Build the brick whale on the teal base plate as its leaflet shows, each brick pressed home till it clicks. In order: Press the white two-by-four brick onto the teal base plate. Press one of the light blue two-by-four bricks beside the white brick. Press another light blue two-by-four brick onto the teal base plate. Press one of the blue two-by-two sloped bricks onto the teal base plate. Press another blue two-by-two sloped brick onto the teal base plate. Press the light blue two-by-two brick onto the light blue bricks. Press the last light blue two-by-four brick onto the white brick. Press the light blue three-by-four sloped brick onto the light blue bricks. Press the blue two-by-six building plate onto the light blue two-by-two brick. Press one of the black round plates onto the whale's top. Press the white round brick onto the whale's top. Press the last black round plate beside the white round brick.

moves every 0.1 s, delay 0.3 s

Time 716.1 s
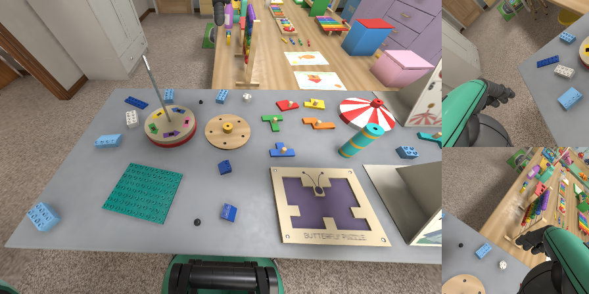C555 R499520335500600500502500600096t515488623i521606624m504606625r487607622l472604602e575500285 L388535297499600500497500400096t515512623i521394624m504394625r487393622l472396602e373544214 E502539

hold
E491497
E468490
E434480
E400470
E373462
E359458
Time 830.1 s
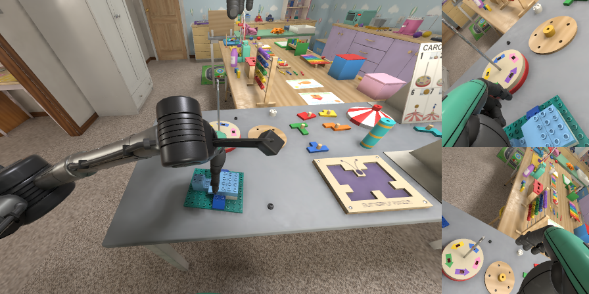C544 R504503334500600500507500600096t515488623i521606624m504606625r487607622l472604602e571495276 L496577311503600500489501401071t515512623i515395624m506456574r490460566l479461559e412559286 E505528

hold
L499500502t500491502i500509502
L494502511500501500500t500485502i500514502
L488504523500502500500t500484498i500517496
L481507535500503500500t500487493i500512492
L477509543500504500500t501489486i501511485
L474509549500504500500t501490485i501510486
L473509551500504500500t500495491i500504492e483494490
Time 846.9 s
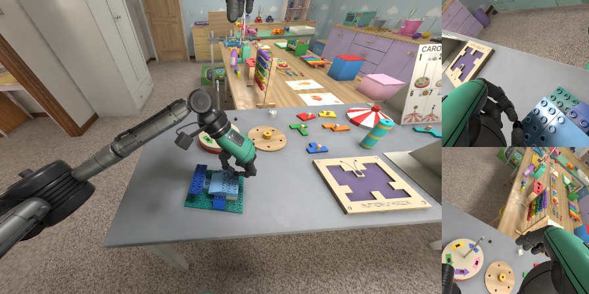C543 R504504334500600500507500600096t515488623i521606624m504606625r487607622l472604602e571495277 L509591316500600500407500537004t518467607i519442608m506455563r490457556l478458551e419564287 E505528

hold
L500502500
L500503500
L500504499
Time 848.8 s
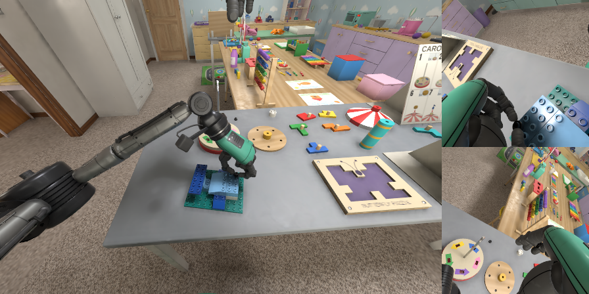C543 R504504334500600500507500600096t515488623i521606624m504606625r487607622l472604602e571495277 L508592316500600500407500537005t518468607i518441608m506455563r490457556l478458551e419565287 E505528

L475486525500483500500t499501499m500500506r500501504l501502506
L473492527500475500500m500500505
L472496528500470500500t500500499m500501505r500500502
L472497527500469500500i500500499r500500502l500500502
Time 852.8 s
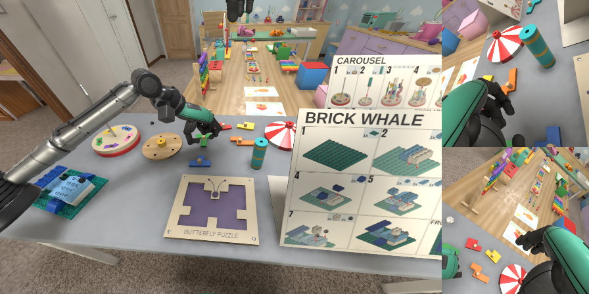C543 R504504334500600500507500600096t515488623i521606624m504606625r487607622l472604602e569495276 L484581340500600500409500459016t517475606i517431607m506457574r490460566l479461559e400558280 E505528

hold
hold
hold
hold
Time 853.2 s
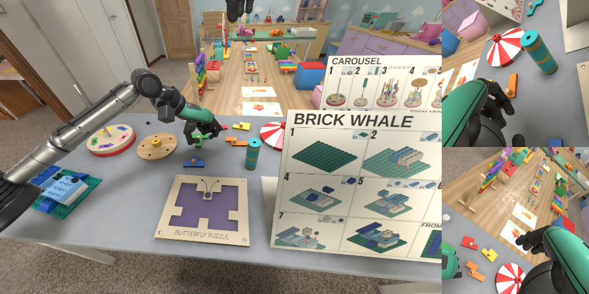C543 R504504334500600500507500600096t515488623i521606624m504606625r487607622l472604602e571495276 L484581340500600500409500459016t517475606i517431607m506457574r490460566l479461559e401558280 E505528

hold
hold
hold
L495501510500497500500t500505500i499495500
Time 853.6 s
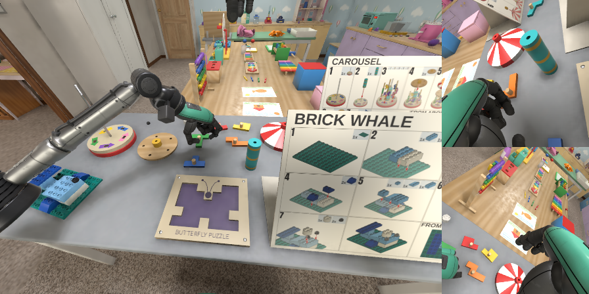C543 R504504334500600500507500600096t515488623i521606624m504606625r487607622l472604602e571495277 L484581340500600500409500459016t517475606i517431607m506457574r490460566l479461559e401558280 E505528

L490503522500493500500t499508501i499492500
L484505533500488500500t499507500i499493500
L481506540500485500500
L479506545500483500500
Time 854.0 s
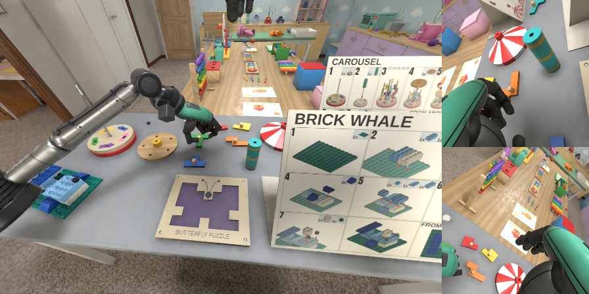C543 R504504334500600500507500600096t515488623i521606624m504606625r487607622l472604602e571495277 L483582343500600500410500456019t517477606i517429607m506457574r490460566l479461559e402558280 E505528

L478507547501482500500
L477507548501482500500
L477507549501482500500
L477507549501482500500
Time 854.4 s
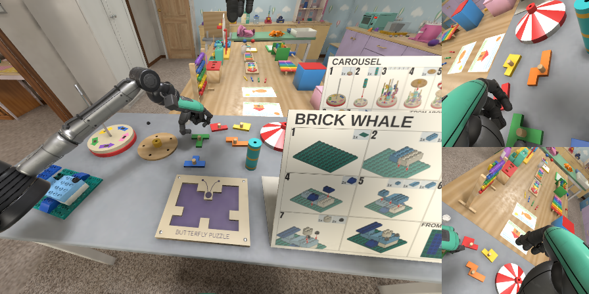C543 R504504334500600500507500600096t515488623i521606624m504606625r487607622l472604602e571495277 L474584359500600499422499438027t516483606i516424607m506457574r490460566l479461559e404557282 E505528

L478507547501481500500
L480507543501481501500
L482508538501482501500
L485509532502484501500
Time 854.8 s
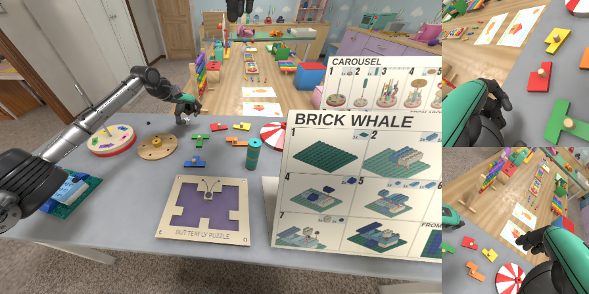C543 R504504334500600500507500600096t515488623i521606624m504606625r487607622l472604602e571495277 L465588379501600499440499420027t516483606i516424607m506457574r490460566l479461559e411556287 E505528

L488510526502486500500
L493512517501491500500
L497512508
L499508503501499501500
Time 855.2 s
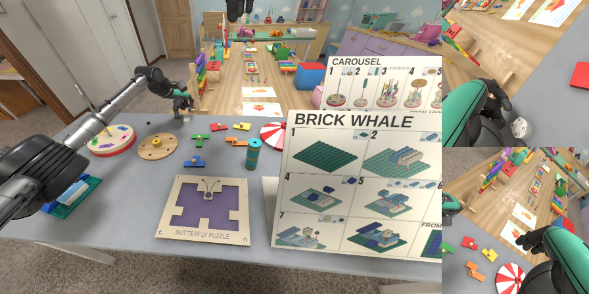C543 R504504334500600500507500600096t515488623i521606624m504606625r487607622l472604602e571495277 L457591393500600499460499408027t516483606i516424607m506457574r490460566l479461559e421552292 E505528

L499503501
hold
hold
L500505499500499500500t500498500i500502500
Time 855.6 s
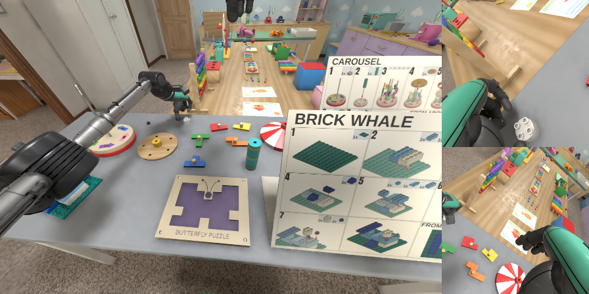C543 R504504334500600500507500600096t515488623i521606624m504606625r487607622l472604602e571495277 L456595397500600500466500406027t516483606i516424607m506457574r490460566l479461559e425552294 E505528

L501511499t500496499i500504499m500500498r500499498l500500499
L501515499t500499500i500501500m500499500r500500501l501500500e499503499
L500514500m500500501r500500501l500500501
L499510500
L500507499
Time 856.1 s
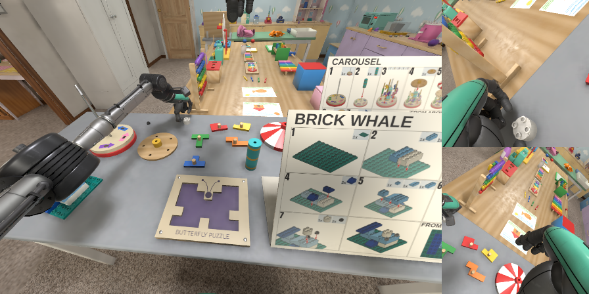C543 R504504334500600500507500600096t515488623i521606624m504606625r487607622l472604602e571495277 L456598397500600500466500406025t516481606i516425607m506457574r490460565l478461559e425553294 E505528

L500504499
hold
hold
hold
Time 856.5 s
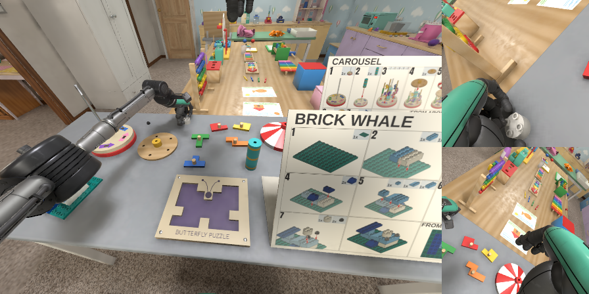C543 R504504334500600500507500600096t515488623i521606624m504606625r487607622l472604602e571495277 L456602397500600500466500406025t516481606i516425607m506457575r490460566l478461560e425554293 E505528

Lt501495500i500505500
hold
Lt501496500i501505500
Li501505500
Li500505500
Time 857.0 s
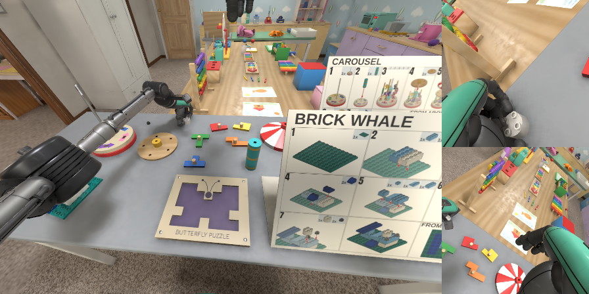C543 R504504334500600500507500600096t515488623i521606624m504606625r487607622l472604602e571495277 L456603396500600500466500406022t516479606i517427607m506457575r490460566l478461560e425554293 E505528

Lt500498500i500505500
Lt500498499i500502499m500500499l501500499
Lt501491497i502508496m500500497r500500497l501500498
Lt502484494i503514492l501500497
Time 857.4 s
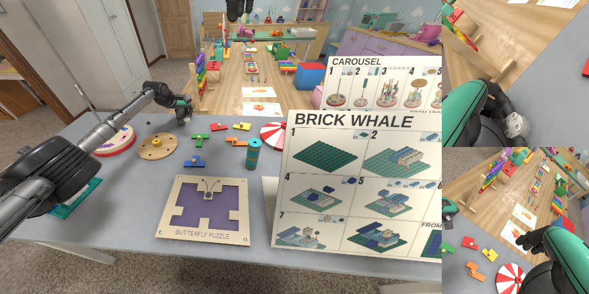C543 R504504334500600500507500600096t515488623i521606624m504606625r487607622l472604602e571495277 L456603396500600500466500406017t517477607i517433608m506457575r490460566l478461560e425554293 E505528

Lt501484494i503515492m500500497r500500497
L500493499t502482493i503517492m500500497r500500497l501500497
L499482499t501482493m500500497r500500497
L494473492t501484494i502516493m500500497r500500497l501500498
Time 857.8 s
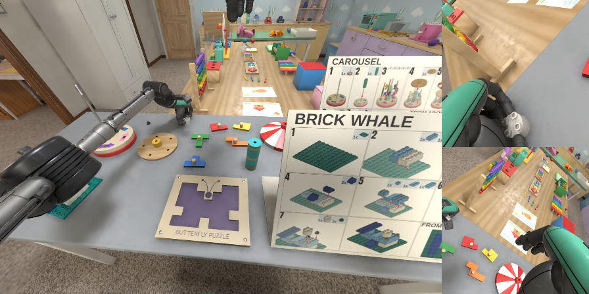C543 R504504334500600500507500600096t515488623i521606624m504606625r487607622l472604602e571495277 L456603396500600500466500406015t517475606i518433607m506457572r490460564l479461558e425554293 E505528

L484471479t501489496i501512495m500500497r500500497l500500498
L474477467500499500500t500492497i500510496m500500497l500500498
L466485458t501490496i502511495m500500497r500499497l500500498
L463493454499499499500t501488495i502513494m500500497l500499498
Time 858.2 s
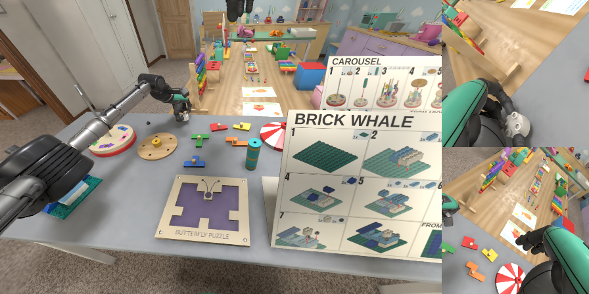C543 R504504334500600500507500600096t515488623i521606624m504606625r487607622l472604602e571495277 L454595394500600500466500406015t517475607i518433608m506457568r491460561l480461555e422553293 E505528

L462496452t501486494i503515493e449499460
L463497452t501484493i503516492m500499498r499499499
L463497452498499500500t501482493i503518491l500499499
L462497453m500499499r499499499
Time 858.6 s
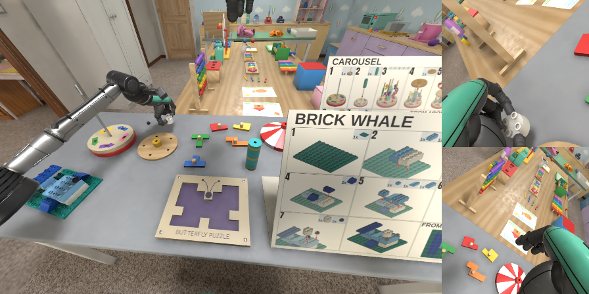C543 R504504334500600500507500600096t515488623i521606624m504606625r487607622l472604602e571495277 L441589378500600501468501405015t518475607i517433608m506457565r491459557l479460552e402556281 E505528

L462497453r500499499l500499499
L462498452499499499500t501482492r500498499
L462497452
L462497453499499499500
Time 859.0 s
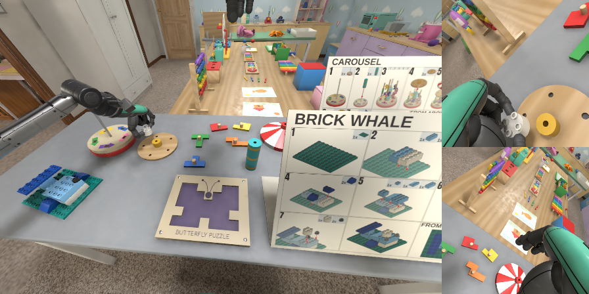C543 R504504334500600500507500600096t515488623i521606624m504606625r487607622l472604602e571495277 L426588359499600501469501405015t517475607i517433608m506456563r490459557l479459551e384552263 E505528

L462496453499499500500
L462497453499499500500e496449446
L462497453499499499500e503454449
L463497455
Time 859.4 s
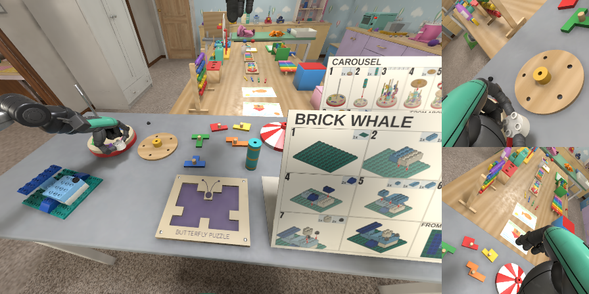C543 R504504334500600500507500600096t515488623i521606624m504606625r487607622l472604602e571496277 L411587339500600501470501405015t517475607i517433608m506455563r490457556l478459551e373537241 E505528

L466497458499499499500
L470499463499499500500
L475501469
L481505477500499500500
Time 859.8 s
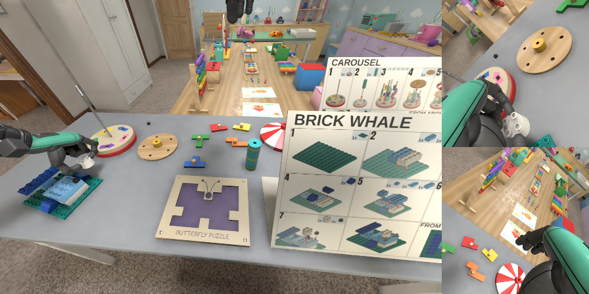C543 R504504334500600500507500600096t515488623i521606624m504606625r487607622l472604602e571496277 L396585321500600501471501404015t517475607i517433608m506455563r490457556l478459551e373518220 E505528

L488509485t500487494i503514493m500499499l500499500
L493509492t500491497i502510496r500499499
L497505497499500500500t500493497i502509496r500500499
hold
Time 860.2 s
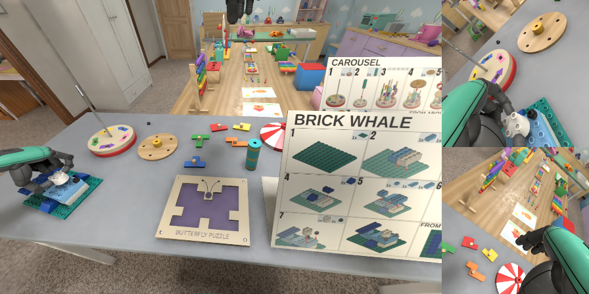C543 R504504334500600500507500600096t515488623i521606624m504606625r487607622l472604602e571496277 L387587309500600501473501404015t517475607i517433608m506455563r490457556l478459551e377512207 E505528

hold
hold
L501499500500500501500t500492497i501510496m500500501
L501500500500499502500
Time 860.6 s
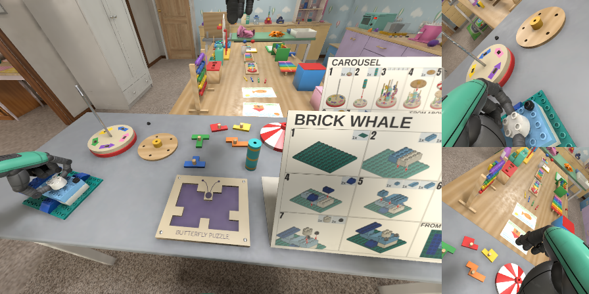C543 R504504334500600500507500600096t515488623i521606624m504606625r487607622l472604602e571496277 L385588308500600500473500404016t517475607i518433608m506454562r490457555l478458551e377512206 E505528

L501501500500499502500t500491496i501511495
L500502500i502511495
L500503500t500490496
L500504500
hold
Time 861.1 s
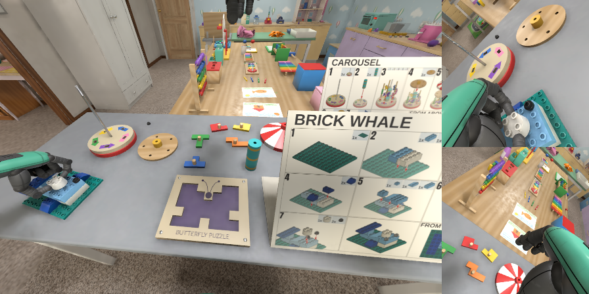C543 R504504334500600500507500600096t515488623i521606624m504606625r487607622l472604602e571496277 L386589308498600500474499404016t517475607i517433608m506454563r490457555l478458551e377511207 E505528

L500501499i502512495
Lt501488495i503513494
Lt501487495i503515493
L500502499t501484493i503517491
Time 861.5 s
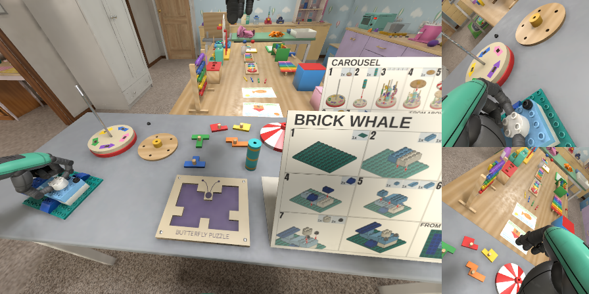C543 R504504334500600500507500600096t515488623i521606624m504606625r487607622l472604602e571496277 L385590308497600500474499404016t517475607i517433608m506454563r490457555l478458551e377511207 E505528

L500505499t501483492i503518490
L500509500
L500511500t501483493
L501510499
L501509499
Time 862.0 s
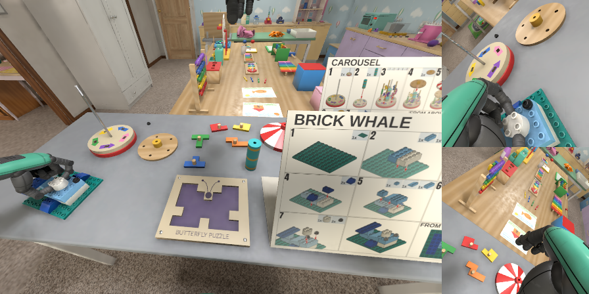C543 R504504334500600500507500600096t515488623i521606624m504606625r487607622l472604602e571496277 L385590308497600500474500404016t517475606i518433608m506454563r490457555l478458551e377511207 E505528

L501510499
hold
L501511499
hold
hold
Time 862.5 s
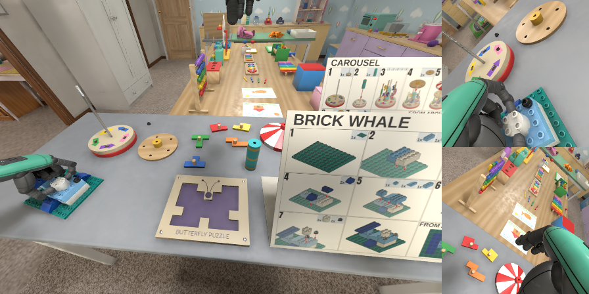C543 R504505334500600500507500600096t515488623i521606624m504606625r487607622l472604602e571496277 L385591309497600501474500403016t518475606i521433607m506454563r490457555l478458551e377512208 E505528

hold
hold
L500501500t501487495i499515494
Lt500495499i499505499
L500500500t500501500i501500500
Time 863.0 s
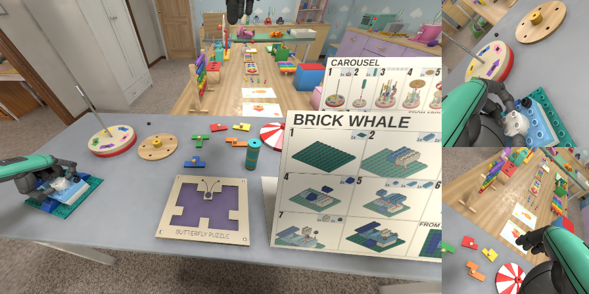C543 R504504334500600500507500600096t515488623i521606624m504606625r487607622l472604602e571496277 L385591309497600501474500403016t517475606i521433607m506454563r490457555l478458551e377512208 E505528

L500498499t500502500i501499500
L500489499t500503500i501498500
L500478501t500503500i501498500
L504466506t500505500i500494500m500501502r500501501l500501501
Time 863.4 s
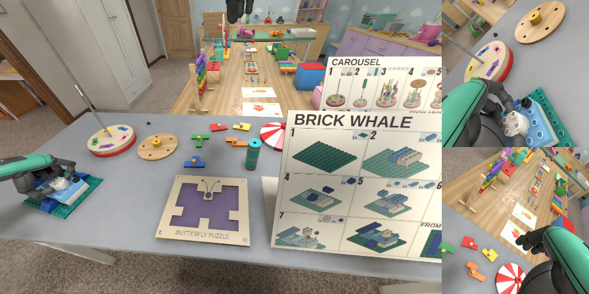C543 R504504334500600500507500600096t515488623i521606624m504606625r487607622l472604602e571496277 L385591308498600500474499404017t517475607i521432607m506454563r490457555l478458551e377511207 E505528

L510462513t499505500i498493500m500501505r500503503l501503503
L520468525500498500500i497494500m500500506r500501505l500501504
L528479535500496500500i497497500m500500506r500501504l501502504
L533489542500495500500i497499500m500500505r500501507l501501506
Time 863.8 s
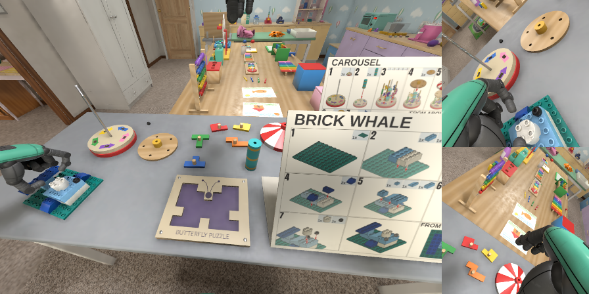C543 R504504334500600500507500600096t515488623i521606624m504606625r487607622l472604602e571496277 L386581310497600500474500404023t517480607i521428607m506455564r490458556l478458551e378511206 E505528

L534495544500494500500m500501505r500501505
L534499545500494500500r500500504
L533500546501494500500r500500502
L527500548501494499500
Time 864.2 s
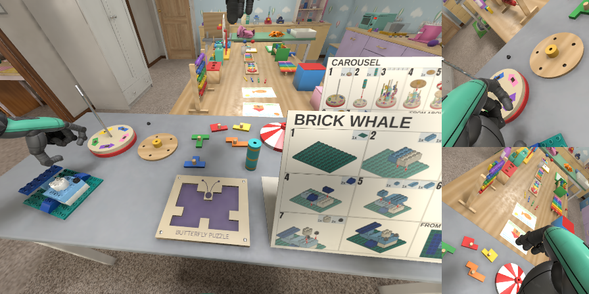C543 R504504334500600500507500600096t515488623i521606624m504606625r487607622l472604602e571496277 L398573324497600500479499402028t516482607i517424607m506456571r490460563l479461557e375512217 E505528

L522499550501493500500e517575564
L517498553501493500500
L514497555501494501500
L507499556501494501500
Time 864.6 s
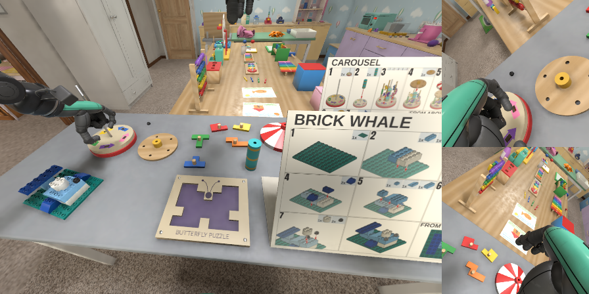C543 R504504334500600500507500600096t515488623i521606624m504606625r487607622l472604602e571496277 L410573343499600499488499401027t516482607i516424607m506456574r490460566l479461559e372536240 E505528

L501499557501494501500
L498500557501494501500
L497502557501494501500
L497510553502494501500
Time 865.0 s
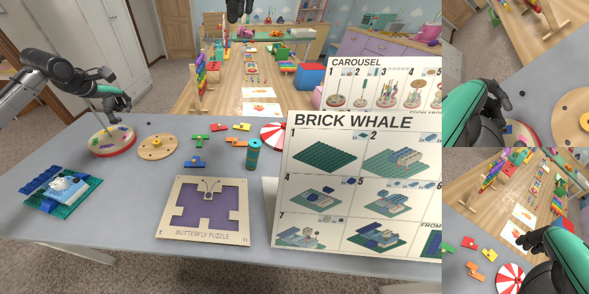C543 R504504334500600500507500600096t515488623i521606624m504606625r487607622l472604602e571496277 L413573366500600499498499400028t516482607i516424607m506456574r490460566l479461559e385553265 E505528

L497520548502494501500
L497531535502494502500
L498537522502494502500
L498537510502494501500
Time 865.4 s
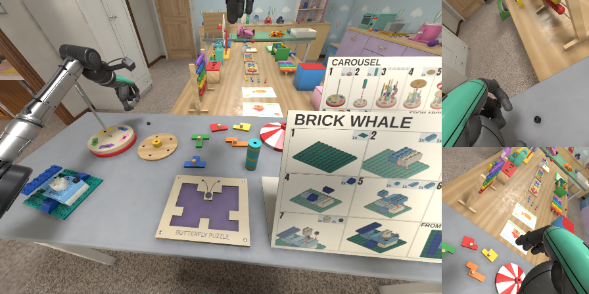C543 R504504334500600500507500600096t515488623i521606624m504606625r487607622l472604602e571496277 L412577388501600498507498400028t516482607i516424607m506456574r490460566l479461559e402552282 E505528

L498532504502495501500
L498525501501497501500
L500519501
L500510500
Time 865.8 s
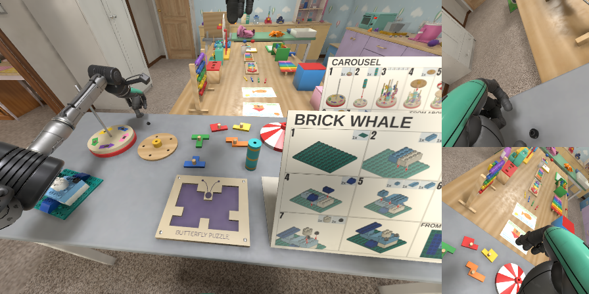C543 R504504334500600500507500600096t515488623i521606624m504606625r487607622l472604602e571496277 L412591395501600499515499401028t516482607i516424607m506456574r490460566l479461559e411553288 E505528

L500504500
hold
hold
L500504498501499500500t501498500i500502500
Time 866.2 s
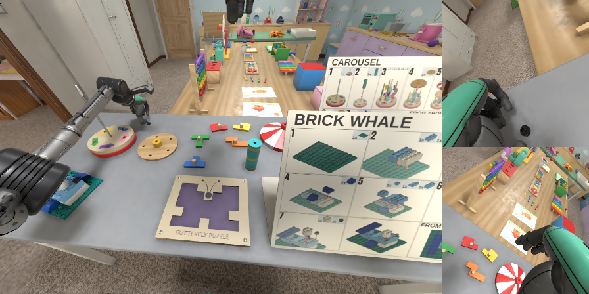C543 R504504334500600500507500600096t515488623i521606624m504606625r487607622l472604602e571496277 L411598396500600500517500401028t516482607i516424607m506456574r490460566l479461559e412556288 E505528

L500508498t501495500i500505500
L499511498
L500509500i500505500
L500508500t500498500i500505500
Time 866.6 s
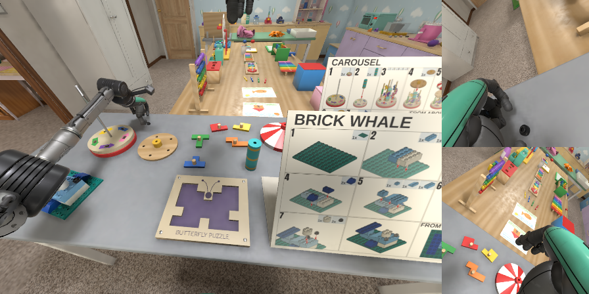C543 R504504334500600500507500600096t515488623i521606624m504606625r487607622l472604602e571496277 L411599395500600500518500402026t516482607i516425607m506456574r490460566l479461559e412556287 E505528

L500506500
L500503499t500503500i500501500
Lt500499499i500503499m500500499r500500499
Lt500499500i500501500m500500501r500500501
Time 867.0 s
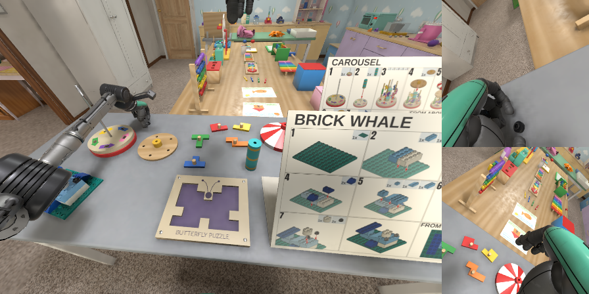C543 R504504334500600500507500600096t515488623i521606624m504606625r487607622l472604602e571496277 L411603395500600501518500402018t517477607i517431607m506456574r490460566l479461559e412558287 E505528

Lt500496500
Lt500499500i500501500m500500501r499500500
Lt500498500i500502500
Lt501496500i501505500
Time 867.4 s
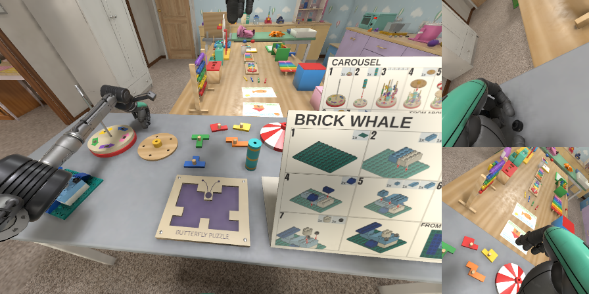C543 R504504334500600500507500600096t515488623i521606624m504606625r487607622l472604602e571496277 L411604395500600500518500402017t517476606i517433607m506456574r490460566l479461559e412559287 E505528

Lt501496500
Lt501496500i501504500
Lt500497500i500505500r501500500
Lt500497500
Lt500497500i500504500
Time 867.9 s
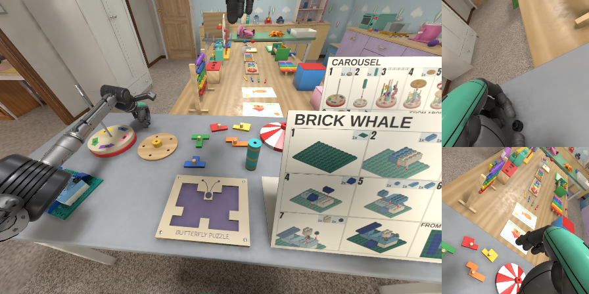C543 R504504334500600500507500600096t515488623i521606624m504606625r487607622l472604602e571496277 L411604395500600501518501402011t517472606i518437607m506456575r490460566l479461559e412559287 E505528

Lt500497500i500505500
Lt500496500
Lt500496500i501505500
Lt500496500i501505500
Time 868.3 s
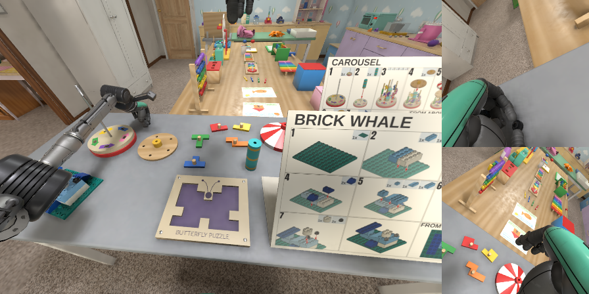C543 R504504334500600500507500600096t515488623i521606624m504606625r487607622l472604602e571496277 L411604395500600501518501402005t517469606i518442608m506456574r490460566l479461559e412558287 E505528

Lt500500499i500501499
Lt500498497i500503497m500500498r500500499l500500499
L500499500m500500497r500500497l500500498
L500489500t501495498i501505498m500500497l500500497e497493501
